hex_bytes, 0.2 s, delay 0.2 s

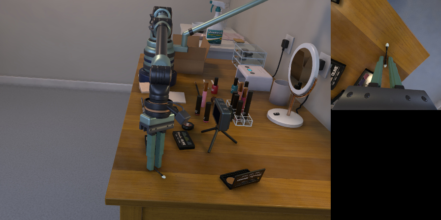R 6 452 580, 0 99 -17, -77 -11 -63, 14. Camera 467, 4 45 89, 100 -8 0

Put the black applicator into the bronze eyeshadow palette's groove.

8018007FB7F88067FDD8F
